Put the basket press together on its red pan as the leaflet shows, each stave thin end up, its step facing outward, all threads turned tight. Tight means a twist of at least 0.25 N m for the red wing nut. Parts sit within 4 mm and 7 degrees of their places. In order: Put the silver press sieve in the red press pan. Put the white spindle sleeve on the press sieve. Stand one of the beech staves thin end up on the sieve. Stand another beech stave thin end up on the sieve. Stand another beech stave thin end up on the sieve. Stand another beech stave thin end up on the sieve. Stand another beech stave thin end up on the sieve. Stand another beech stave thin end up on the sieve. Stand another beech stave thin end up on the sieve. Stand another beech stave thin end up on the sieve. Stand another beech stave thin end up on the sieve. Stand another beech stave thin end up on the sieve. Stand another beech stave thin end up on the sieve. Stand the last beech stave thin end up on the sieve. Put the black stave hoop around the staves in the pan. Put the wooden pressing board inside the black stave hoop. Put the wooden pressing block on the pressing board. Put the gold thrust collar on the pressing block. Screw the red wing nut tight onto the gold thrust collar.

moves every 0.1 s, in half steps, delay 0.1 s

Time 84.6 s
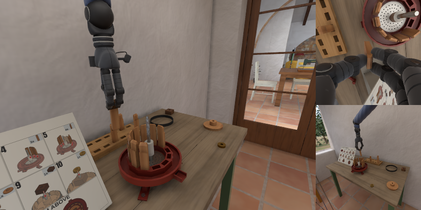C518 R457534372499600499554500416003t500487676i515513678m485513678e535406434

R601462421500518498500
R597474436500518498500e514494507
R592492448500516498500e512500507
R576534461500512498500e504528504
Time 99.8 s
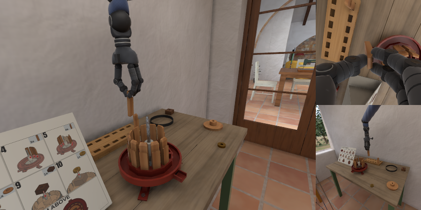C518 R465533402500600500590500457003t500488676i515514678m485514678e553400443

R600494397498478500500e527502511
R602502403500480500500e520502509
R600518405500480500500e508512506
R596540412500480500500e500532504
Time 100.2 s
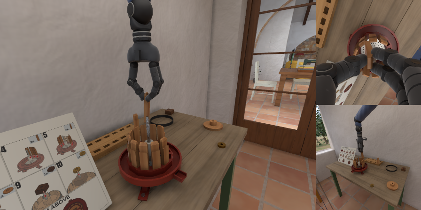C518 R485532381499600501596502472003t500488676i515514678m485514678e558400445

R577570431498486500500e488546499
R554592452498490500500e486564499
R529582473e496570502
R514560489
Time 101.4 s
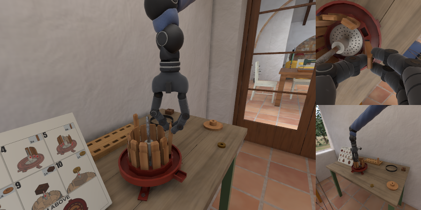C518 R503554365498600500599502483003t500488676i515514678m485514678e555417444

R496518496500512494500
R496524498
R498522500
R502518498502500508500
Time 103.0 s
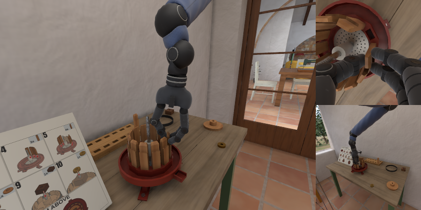C518 R501564366485599504596516478005t500486677i515514677m485514678e558425445

R502476498t500497499i500504500m500505500
R500456500t500490499i500509500m500510500e514472509
R498436510500502500500t500491500i500506500m500507500e525458513
R495430528500506498500i500504501m500504501
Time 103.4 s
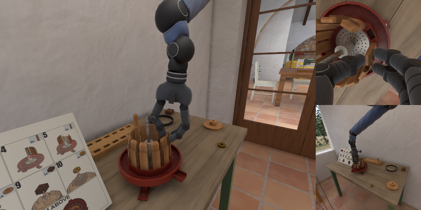C518 R501560366484599504596516478016t500481676i515519677m485519677e559423446

R487448567498512494500i500502501
R477476601498516490500
R461502618498520490500e545488514
R445514617498520490500e516496505
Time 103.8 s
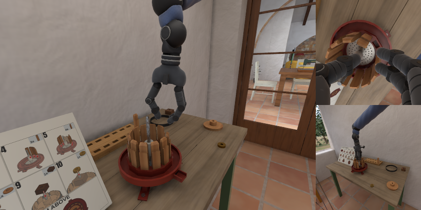C518 R498549379488599504595513471026t500475676i515524678m485524678e570416450

R433520613498520492500e496502500
R431524609498520492500e482504495
R429524605498520492500
R426524603498520494500
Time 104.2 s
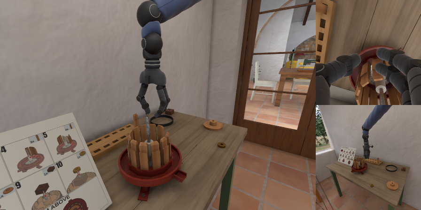C518 R485554404496600502590505457026t500475676i515524678m485524678e569415450

R428526601498520494500
R432526599498520494500e437516479
R436526591498518494500
R441522579498516496500
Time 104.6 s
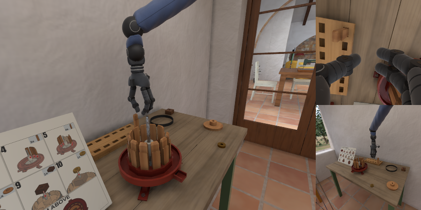C518 R470561426502600498583497444026t500475676i515524678m485524678e559418446

R458518554500512498500
R477512531502508500500
R494506510
R500500502
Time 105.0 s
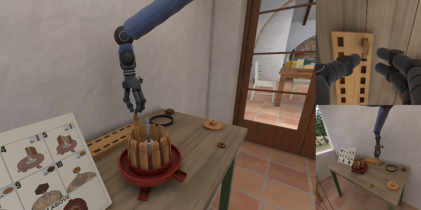C518 R460565439505600496577493436026t500475676i515524678m485524678e549422442

hold
hold
R502518498t500503501i500495500m500495500
R502536498500498500500t500504501i500494500
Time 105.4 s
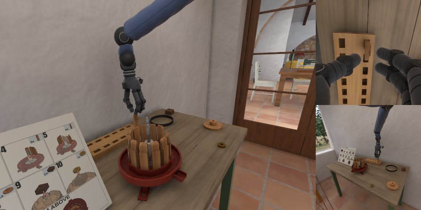C518 R460566440504600496577494436026t500475676i515524678m485524678e549422442

R502538498t500505500i500494500m500494500
R500526498t500506500i500494500m500494500
R500512498500500502500t500506500i500494500m500494500
Rt500506500i500494500m500494500
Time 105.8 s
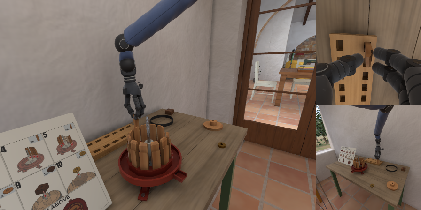C518 R460573440505600496577494437014t500481677i515517678m485517678e547426440

R504498496t500506500i500494500m500494500
R504494496t500501499i500498499m500499499
R502480498t500506497i500495498m500496498
R502464496t500511495i500492496m500492496
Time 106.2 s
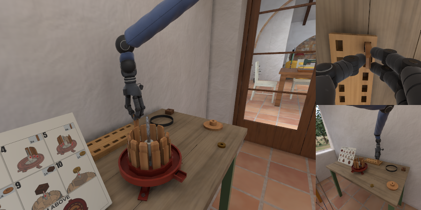C518 R460574440504600496577494437006t500485678i515513679m485513679e547427441

R509456488500496500500t500515493i500490495m500489495
R521454475500488500500t500514494e516472507
R542446452502476502500i500490496m500489496
R557438429502466502500
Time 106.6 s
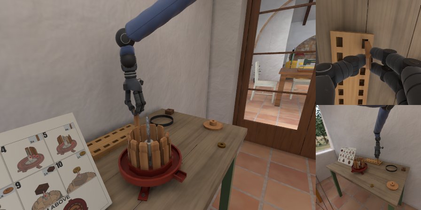C518 R462566438504600496580495440003t500486676i515512678m485512678e551422443

R570434417500462502500
R572428411500458502500
R574430411500456500500e553464518
R574430407500454500500e545466512
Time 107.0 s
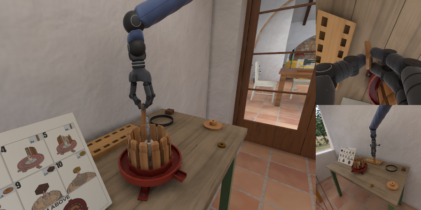C518 R475553422502600499593498464003t500486676i515512678m485512678e565413448

R572430405500454500500e542472510
R568430405498456500500e538474508
R564430401498456500500e526474505
R558432399498456500500
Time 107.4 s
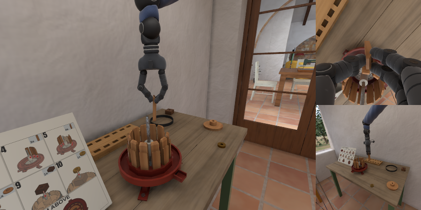C518 R491539403499600501600501496003t500486676i515512678m485512678e575406451

R544446404498460500500
R528468413498466500500
R519516429500474498500
R512564447498480498500e460526492
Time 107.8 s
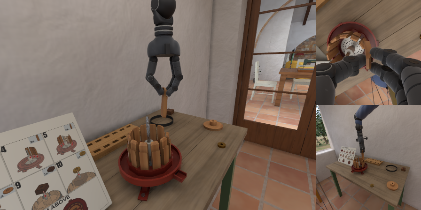C518 R500528383497600500597502525003t500486676i515512678m485512678e574402450

R506598466498488500500e462546492
R505606482498494500500e470554493
R506588492
R506558496e502546504
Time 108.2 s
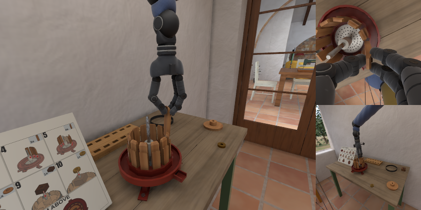C518 R501546376499600500594501535003t500486676i515512678m485512678e564410448

R502526496e510532506
R504508496500500502500
hold
R500496498
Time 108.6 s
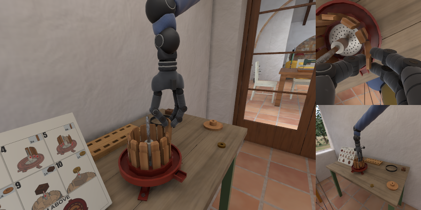C518 R502555375498600499594502535003t500486676i515512678m485512678e563416448

hold
hold
R500508498500508500500
R498518498498514498500
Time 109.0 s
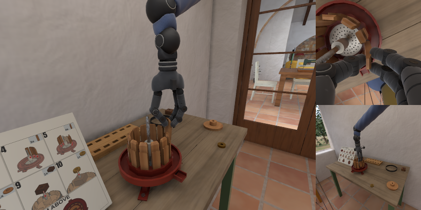C518 R502554375498600499594502535003t500486676i515512678m485512678e563416448

R498522498
R498520496500504502500
R500520496498502510500
R502518496495500516500
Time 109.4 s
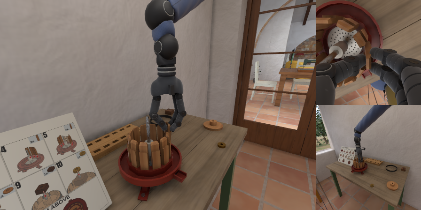C518 R501559375499600498596502529003t500486676i515512678m485512678e562419447

R502516496493500522500
R502514496495500522500
R500508498497500516500
hold
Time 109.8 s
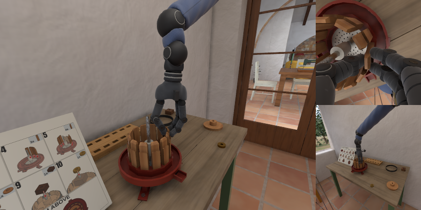C518 R501563375486599495595515528004t500486677i515511678m485512678e573423450

hold
hold
Rt500511496i500493498m500492497
Rt500504498i500498499m500497499
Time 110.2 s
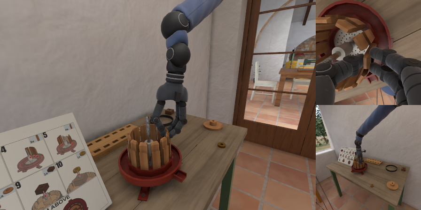C518 R500564375483598494594518528004t500485677i515511678m485512678e575424451

Rt500499500i500501500m500501500
R502494496t500498500i500502500m500502500
R502482496t500498499i500504500m500504500
R500468498t500497499i500505500m500505500
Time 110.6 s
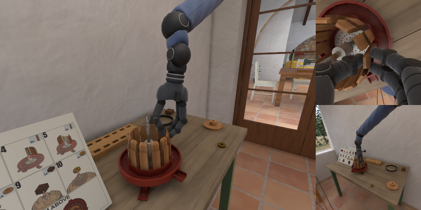C518 R501564375483598494594518528008t500483677i515512678m485513678e576424451

R500452504t500492499i500510500m500510500e518474503
R503442512t500493500
R501450520
R501470522
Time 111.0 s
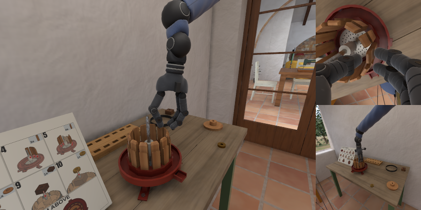C518 R500555377482598494594519528023t500476676i515521678m485521678e580419452

R501488514
R500494504i500501500
hold
hold
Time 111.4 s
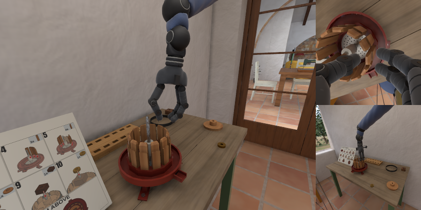C518 R500551380482598494594519528026t500475677i515523678m485524678e583418453

R500492502t500496500i500505500m500505500
R501488514500502498500t500487500i500513500m500513500
R500502542t500480500i500520500m500520500
R497520570502504496500t500475500i500525500m500525500
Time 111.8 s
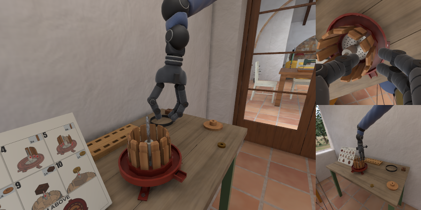C518 R500550381483598494594518528037t500470677i515529678m485529678e584417453

R496534598502508494500t500474500i500526500m500526500e530504505
R495540614504508494500t500474500i500527500m500527500e528506505
R495542618504508496500t500476500i500523500m500527500e524506503
R495542618504508496500t500474499i500527499m500522500
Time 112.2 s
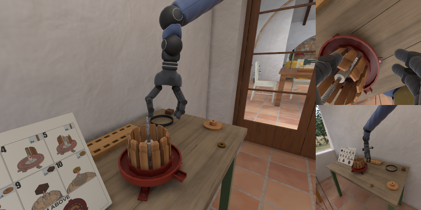C518 R499557401487599496596514524101t500437677i515560678m485560678e590418454

R493542620504508494500t500482501i500522500m500521500
R495544620504508494500t500487500
R495542618504508494500t500496500e488510499
R497542618504510494500t500496499m500501500e476512495
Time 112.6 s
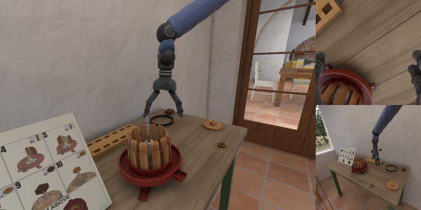C518 R498567427491600497598509518153t500411678i515590678m485590678e592420454

R493540616504508496500t500499499e472516495
R495542612504508496500e462520494
R497542608504508494500e456528492
R495534606504508496500
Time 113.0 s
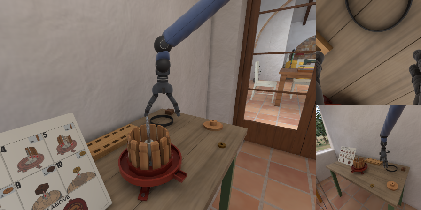C518 R497577453496600499599505512153t500408677i515590678m485590678e586423453

R494536598502506496500e459542488
R496532588502506496500e457546486
R499526560
R500518534504502500500
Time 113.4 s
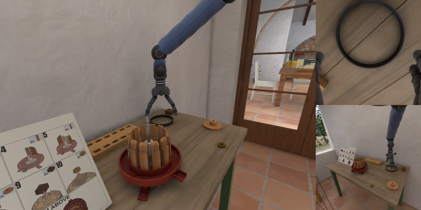C518 R495585474499600498600501507153t500408676i515590678m485590678e578430451

R501506512504502500500
hold
R502496498
hold
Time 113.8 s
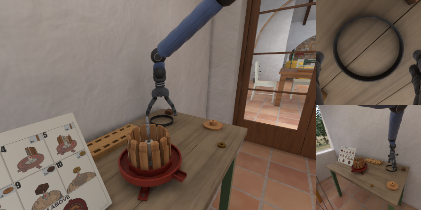C518 R495588479500600500600500506153t500408676i515590678m485590678e576432450

hold
hold
R502516498
R502536496
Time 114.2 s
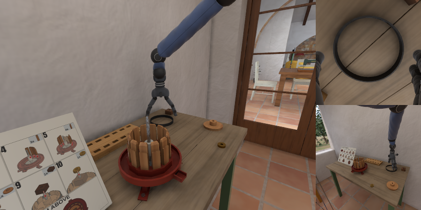C518 R495589480500600500600500506153t500408676i515590678m485590678e575432450

R502542496
R500534498
R500518498
R502504496
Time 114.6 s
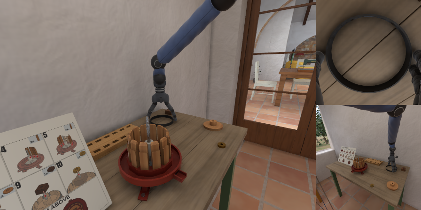C518 R495597480500600500600500506153t500408676i515590678m485590678e572437449

hold
hold
hold
R502496498
R502496500
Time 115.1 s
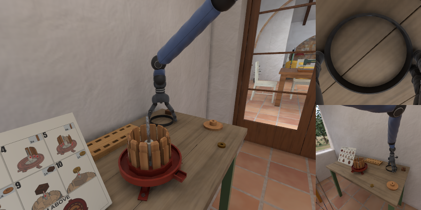C518 R495598479500600500600500506153t500408676i515590678m485590678e572438448

R502494500
hold
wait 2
Rt500505500i500495500m500495500
hold
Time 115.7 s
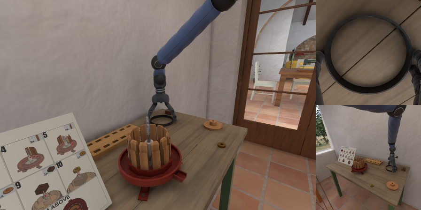C518 R495597480500600500600500506153t500411677i515587679m485587679e572438449

Rt500505500
Rt500500501i500501500m500501500
Rt500507503i500495502m500495502
Rt500515505i500489504m500489504
R502486496t500520505i500486504m500485504
R502468494
R499442480i500486503
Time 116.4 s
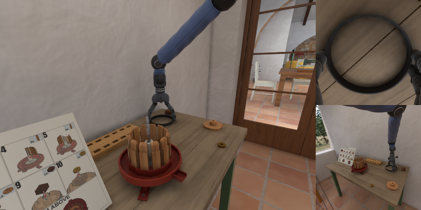C518 R495596479500600500600500506148t500415678i515585679m485585679e572437449

R496418452
R493408422
R492412404t500517504i500488504e520462509
R489420394e512468505
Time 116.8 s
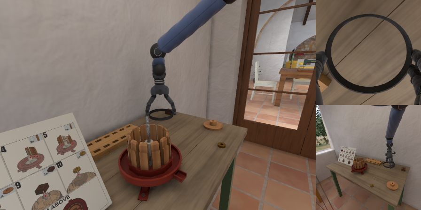C518 R494580468499600501600501506148t500415678i515584679m485585679e580429452

R487426390e504472502
R489430388t500515503i500488503m500488503e502476502
R487432386e498480500
R489434384e488488499
